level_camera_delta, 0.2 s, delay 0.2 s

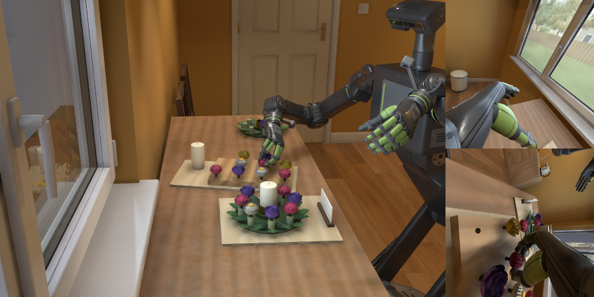R 144 675 1623, -52 82 -26, 43 -1 -90, 35, tips 15 22 124, 24 71 125, 6 72 125, -10 41 58, -21 41 53. L 344 397 1118, -84 53 7, 12 6 99, 96, tips 15 12 123, 21 -106 124, 4 -106 125, -13 -107 122, -28 -104 102. Base. Camera 1585, 0 36 93, 100 1 0

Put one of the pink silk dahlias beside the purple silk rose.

R500461503499501502484t500510498i499496499m500494499r499501498l500501498 L500500500500500500500 B500500500
